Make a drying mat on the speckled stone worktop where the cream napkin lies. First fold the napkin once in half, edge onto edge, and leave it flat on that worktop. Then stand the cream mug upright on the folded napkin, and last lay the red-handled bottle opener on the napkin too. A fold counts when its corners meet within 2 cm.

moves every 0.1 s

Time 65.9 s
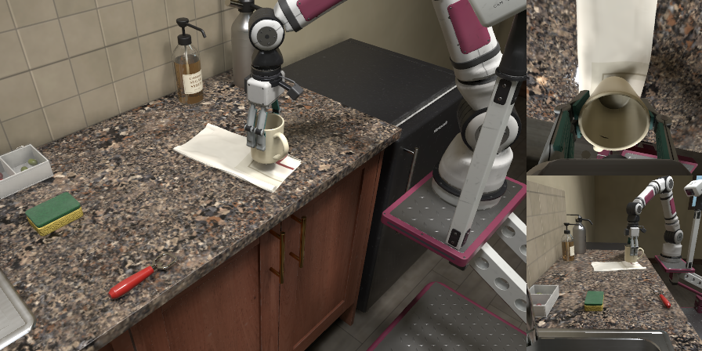C537 R498647482500600501550499586076e577547484

hold
R502497500
hold
R502498500
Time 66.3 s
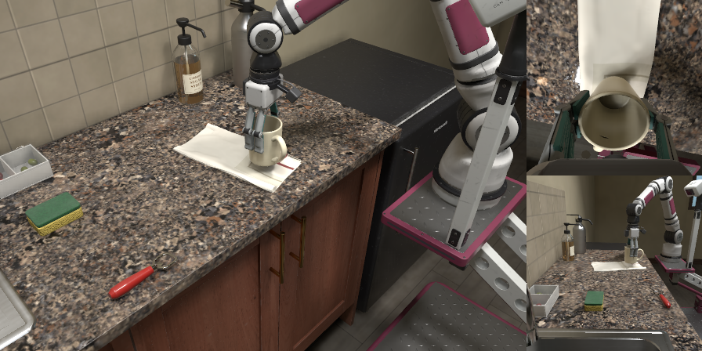C537 R498648482500600501551499586076e577547484

R500504499
R499510499499501500500
R499511499
R501508500500500500528
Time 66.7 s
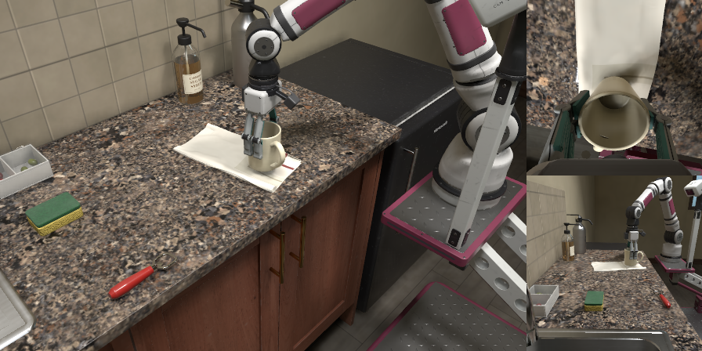C537 R497653482500600500551500586076e574548485

R501503500
hold
hold
hold
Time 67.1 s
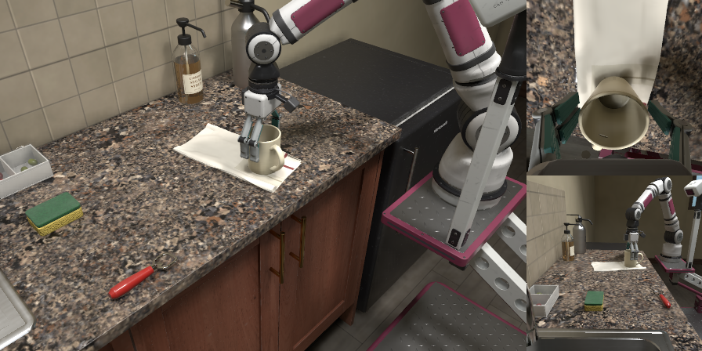C537 R497654482500600500551500586105e574549485

hold
R502488499
R501476498
R497465494
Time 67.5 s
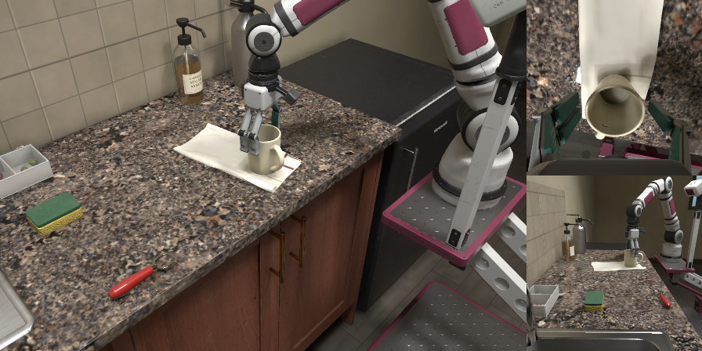C537 R497647481500600500551500586105e576548484

R493461487
R486466475500499500500
R480477465500497501493
R479489465499492503500
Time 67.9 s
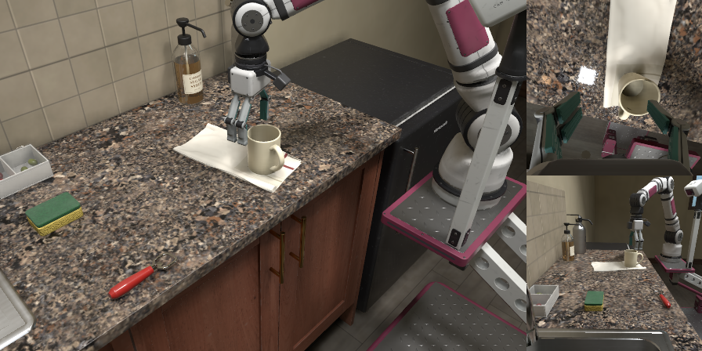C537 R490635469499600500548501588097e575548481

R480497467499486505489
R480501468499483506500
R480504466499482506494
R480504467499483506500
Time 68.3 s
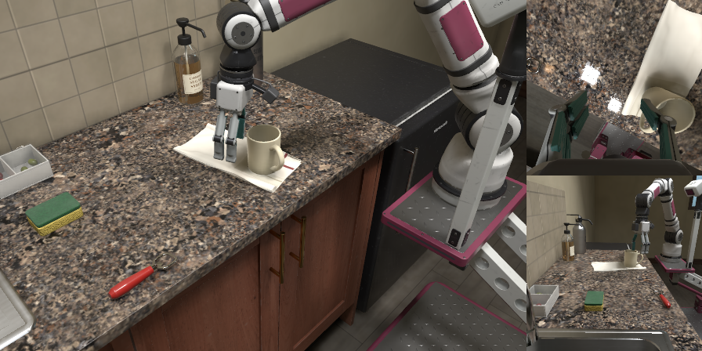C537 R480637455491600497524505597085e569551478

R479504466499483507494
R480504466499483507500
R480503466499483507494
R480503466499483506500
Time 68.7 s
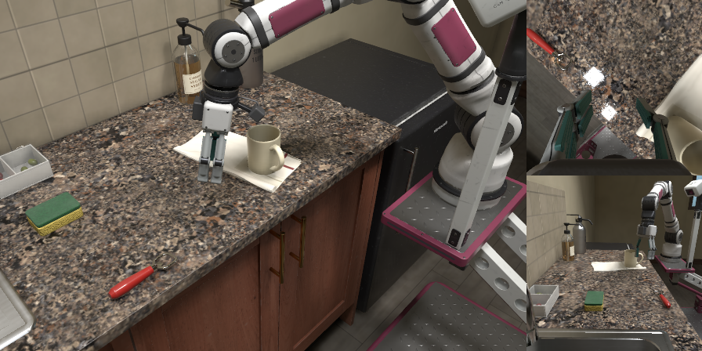C537 R471639439483598492497507600072e562556474

R480504466499482506494
R480504467499483507500
R480503467499483507495
R480504466499483506500
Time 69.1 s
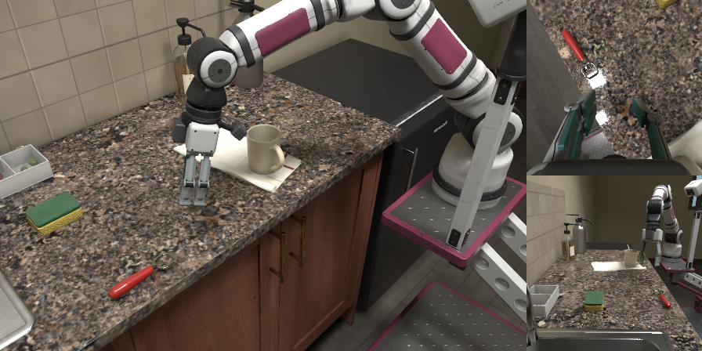C537 R461642424477596486469507595060e554563470

R479504466499483506494
R479503467499483507500
R480503465499482507494
R480504467499483507500
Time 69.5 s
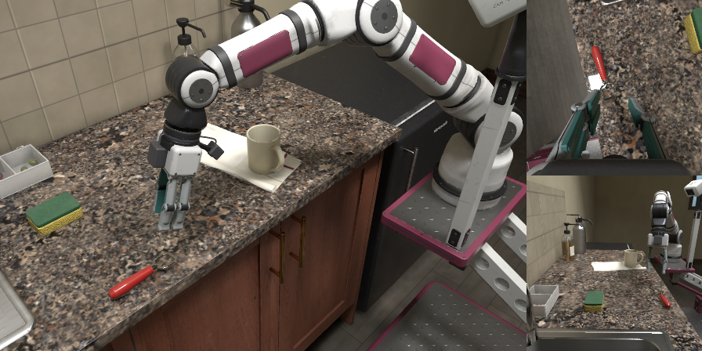C537 R452645409474594478445504583047e545573465

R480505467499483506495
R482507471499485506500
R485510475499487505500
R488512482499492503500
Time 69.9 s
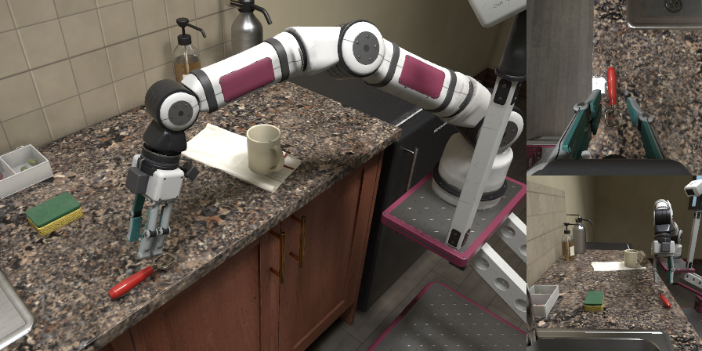C537 R444649397473592471428500569042e538586458

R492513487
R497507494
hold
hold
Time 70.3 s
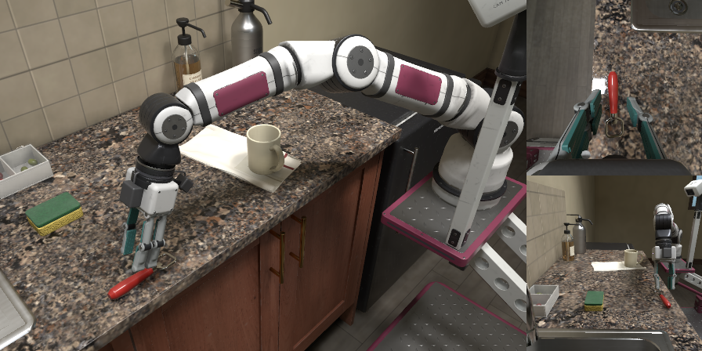C537 R442653395473592471428500569042e536592455

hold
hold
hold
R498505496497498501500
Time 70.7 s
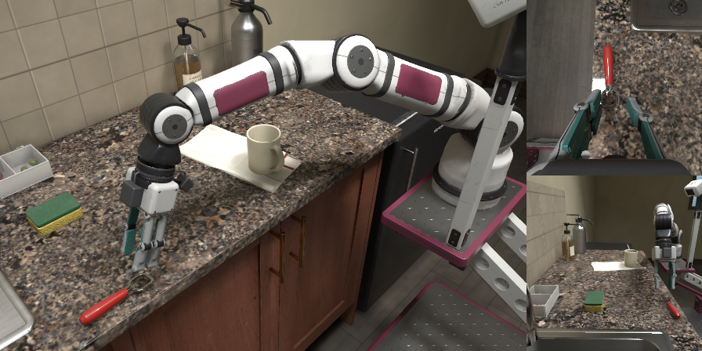C537 R442653394472591470427501569042e536591455

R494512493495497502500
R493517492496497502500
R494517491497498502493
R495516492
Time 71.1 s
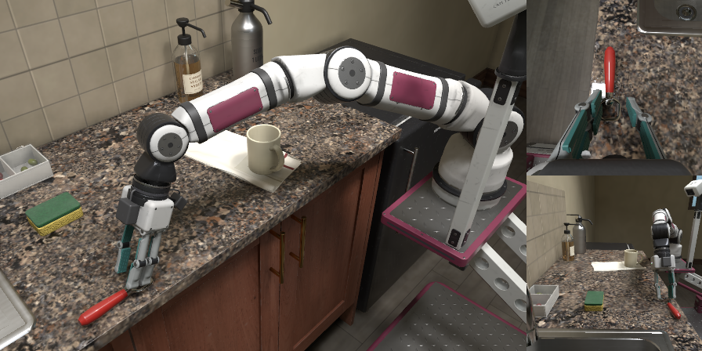C537 R439661390472589464425503566035e533597456

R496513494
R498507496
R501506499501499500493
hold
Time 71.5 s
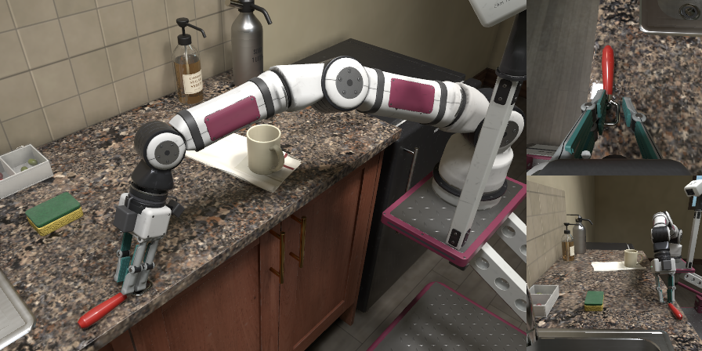C537 R438663389472589463424503565028e532601454

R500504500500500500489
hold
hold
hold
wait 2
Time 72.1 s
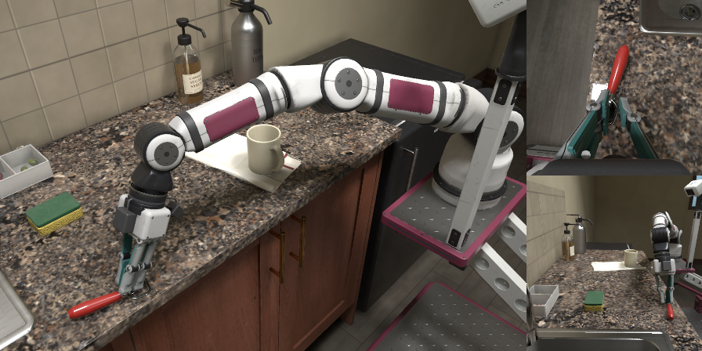C537 R437663389472588463424504565016e531602454

R503496503501500500507
R505491505501500500520
R507483507
R508479508501500500513
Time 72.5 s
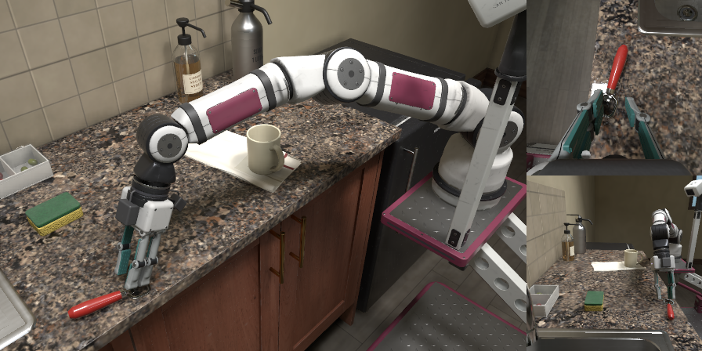C537 R439659391472589463424503565039e533598456

R507481507
R505487505500500500500
R503491503
hold
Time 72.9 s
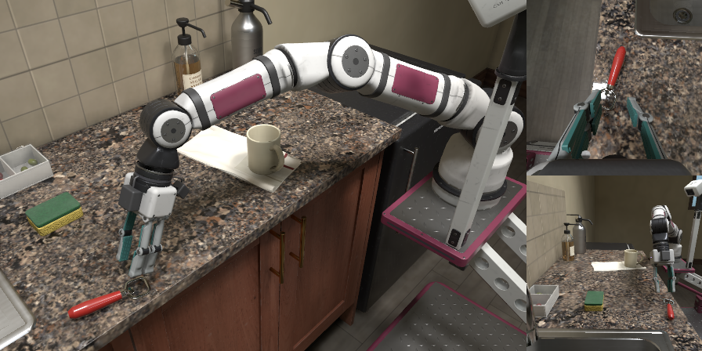C537 R440655393472589464424503565042e534593458

hold
hold
R499499497498502500500
R496499494496505501500e497505502
R494500491493508501500e498504503
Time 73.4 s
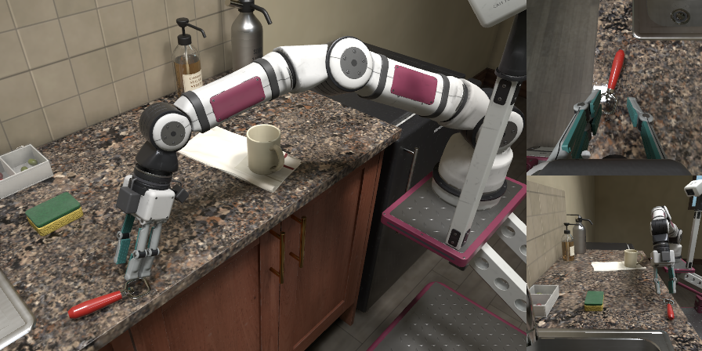C537 R439656391470587461428505569042e534594458

R492500489491510501500
R490500488490511501500
R490500488491510502500
R493500491493508502500
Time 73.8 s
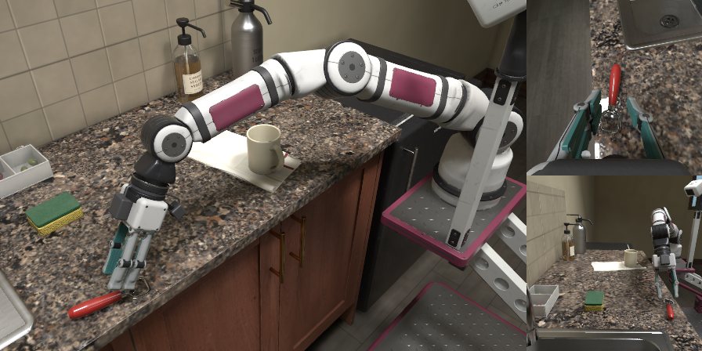C537 R434657386462581455439515578042e533596458

R497499494495505501500
R499498497
R501498499499501500500
hold
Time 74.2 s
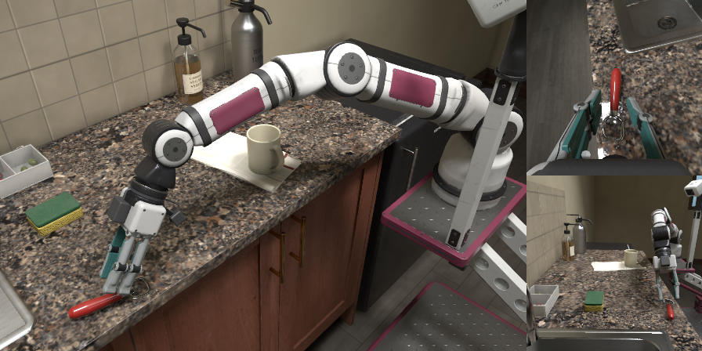C537 R434657385460579454442517580042e533596458

hold
R499502498501500501500
R496507495
R495510492501501501500
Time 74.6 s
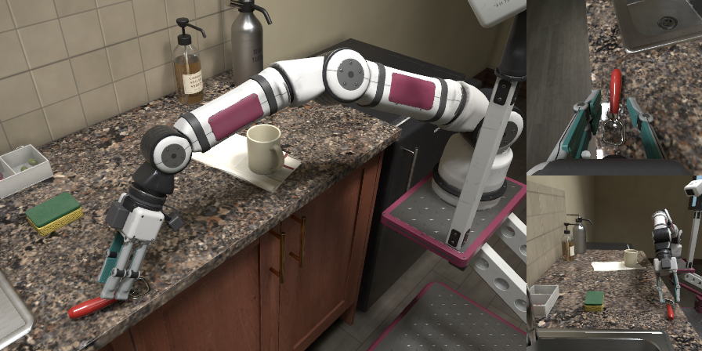C537 R432660383460579455442516580042e532598456

R494509493502501501493
R495508493
R496507495501501501500
R499503497
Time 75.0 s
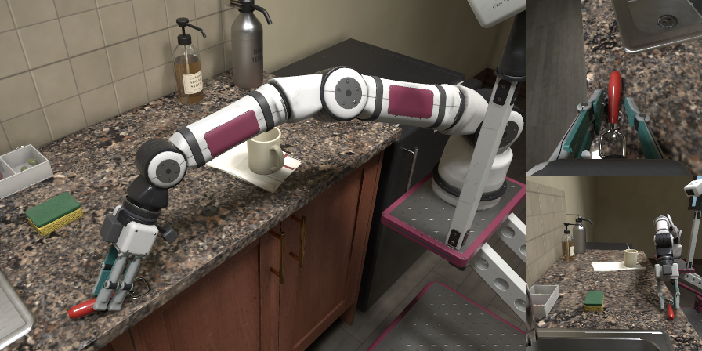C537 R430664381458580457443514581035e531605451

R501499498500500501500
hold
R501499501500500500492
hold
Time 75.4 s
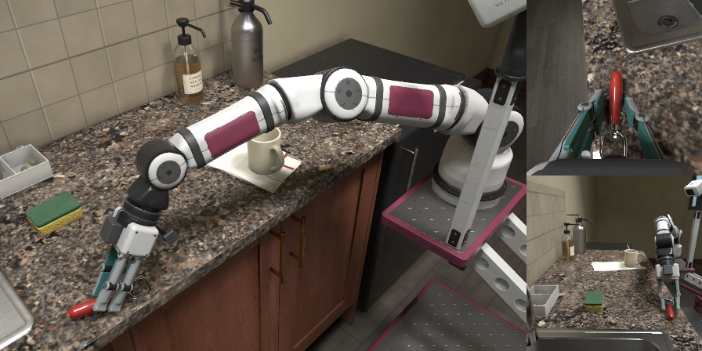C537 R430664380458580456442514581028e531605451

hold
R500499501
R500499501500500501487
hold
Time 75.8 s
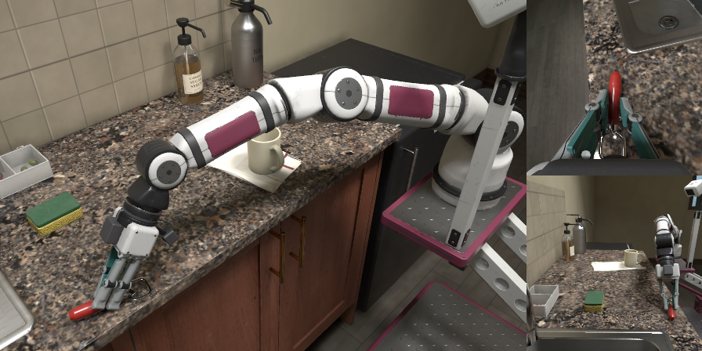C537 R430664380458579456442514580019e531605451

hold
hold
R500500501501500500495
hold
hold
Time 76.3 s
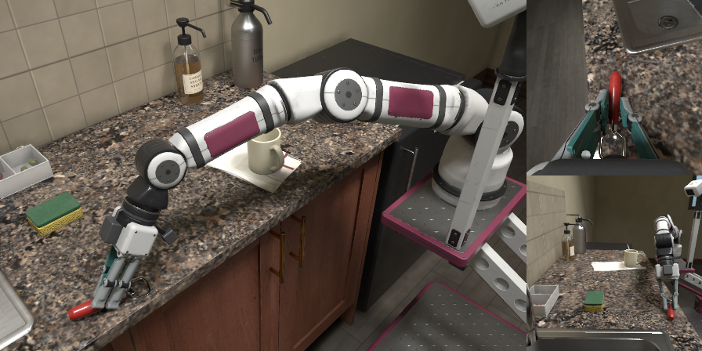C537 R430664380458580456442514580018e531606450

hold
R501490501
R502479503
R504465508
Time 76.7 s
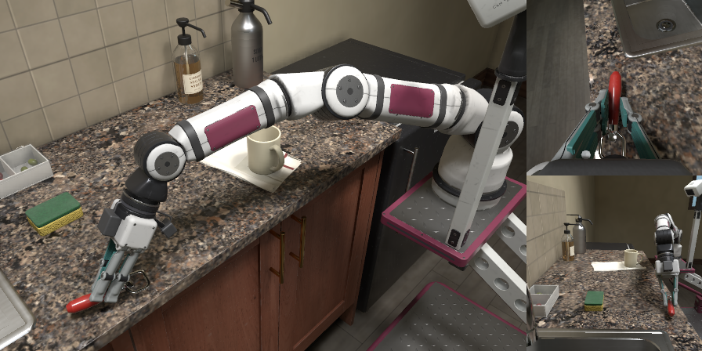C537 R430658381458580457442514581018e532604451

R506459516500501500500
R510464529500502500500
R513475540500504500500
R515487547500504500500
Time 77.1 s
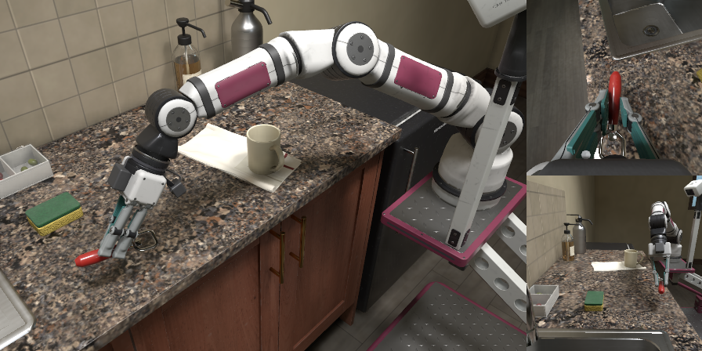C537 R433646396456579458446513583018e536588461

R516494548500504500500
R516497550500504500500
R516498549500504499500
R515498550500504499500
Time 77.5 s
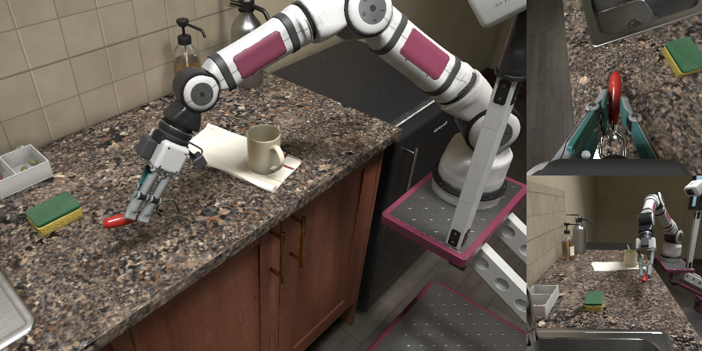C537 R440645418453579461452514586018e544574477

R515497550500504500500
R516498549501504500500
R516498548501503500500
R515498550500504500500
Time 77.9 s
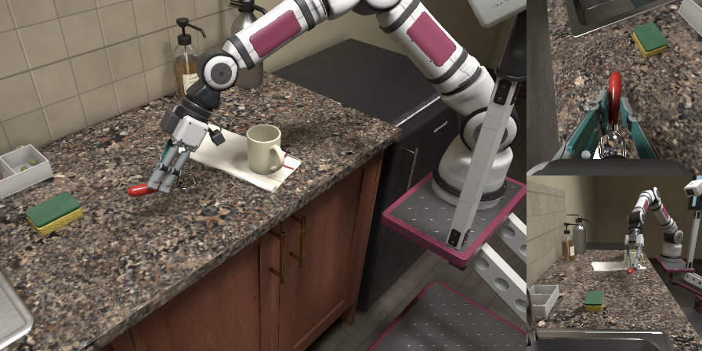C537 R446645440451579464457513589018e552566490

R515498550500504499500
R515497549500504499500
R515497550500504500500
R515498549500504500500
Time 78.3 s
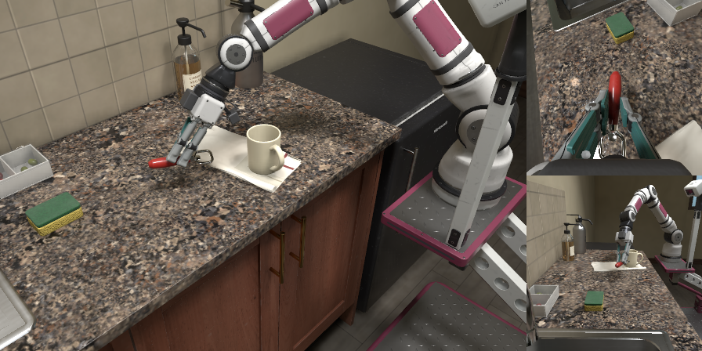C537 R452645462449579467463514592018e560562502

R515498549500504500500e518497529
R515498550500504500500e519498529
R516499551500504500500
R516500550500504500500
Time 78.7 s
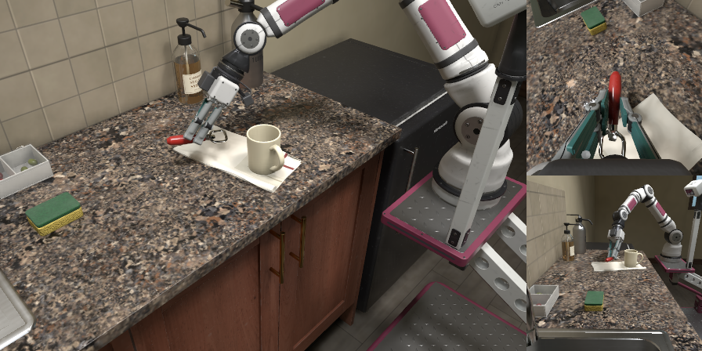C537 R458645484447579470468514594018e569560515

R514502548500504500500
R513512543500503500500
R510521532500502500500
R507523520
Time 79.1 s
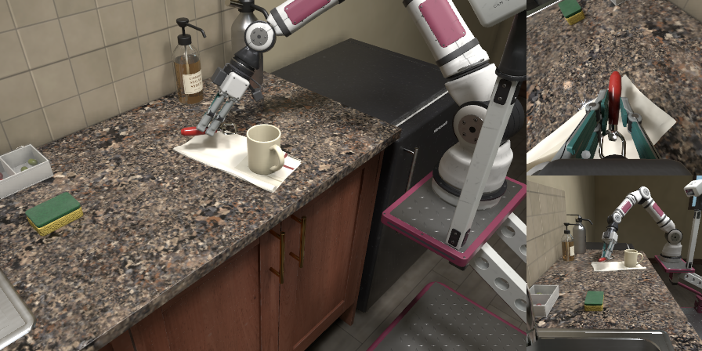C537 R463653501446579472472514595018e574563525

R503518507501501500500
R502510502
hold
hold
hold
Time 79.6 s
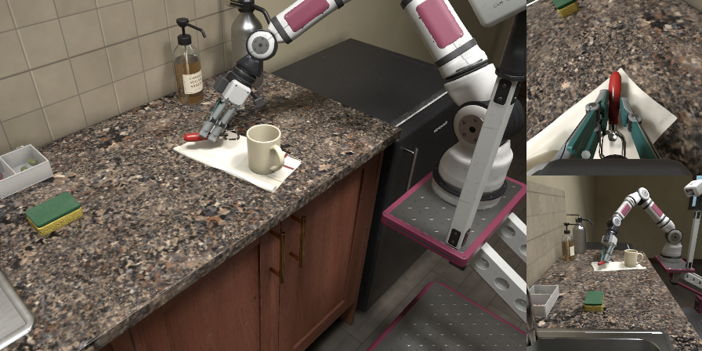C537 R463657502446580474473513595018e573564526

hold
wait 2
R500497498
hold
hold
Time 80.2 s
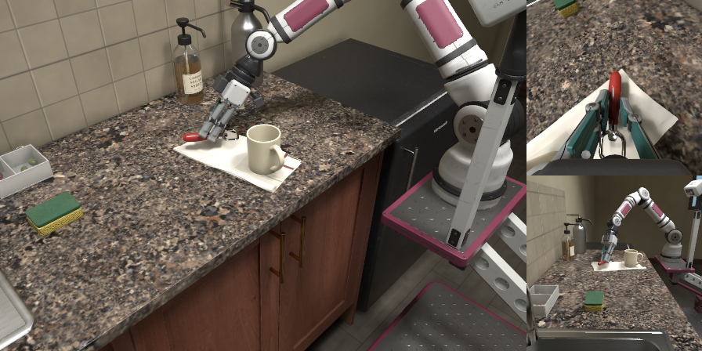C537 R463656502446580473473513595018e572564526

hold
R501506500499500500500
R501512500
R501512500
R501507500500500500512
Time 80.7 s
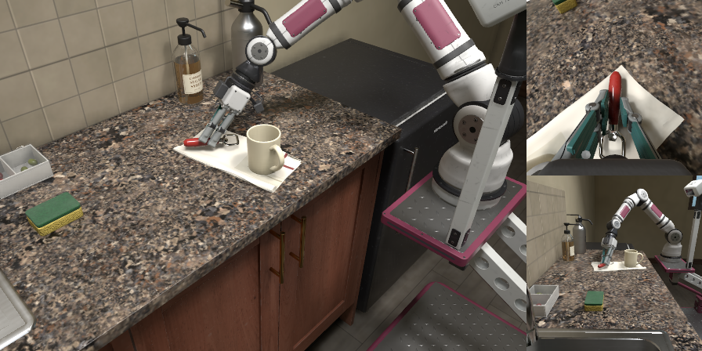C537 R463661502446579473473514595018e571567527

R501503500
hold
hold
hold
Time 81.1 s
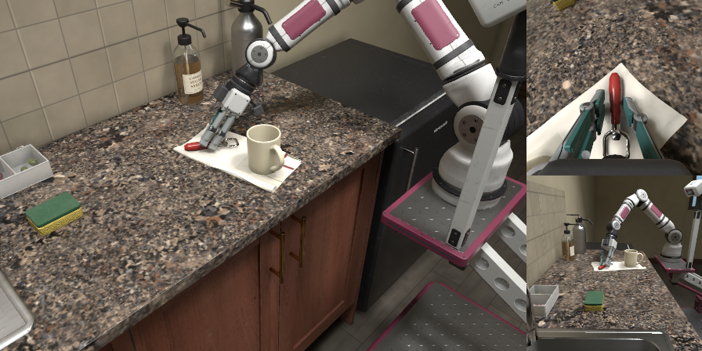C537 R463662502446580473473514595031e570567528

hold
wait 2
R502498501
hold
R501498500
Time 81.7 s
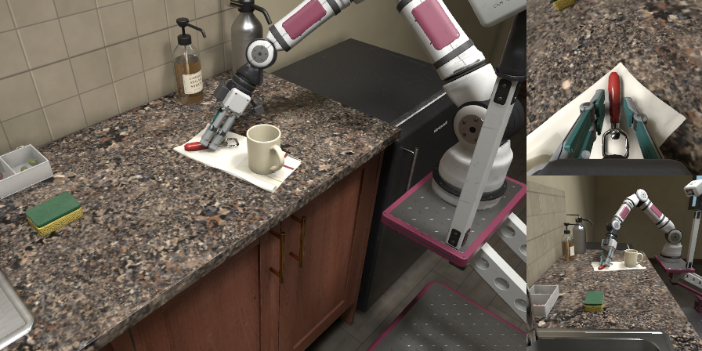C537 R463662502446580473473514595031e570567528

hold
hold
R506491502500500500504
R511483504500500500511
R516474507
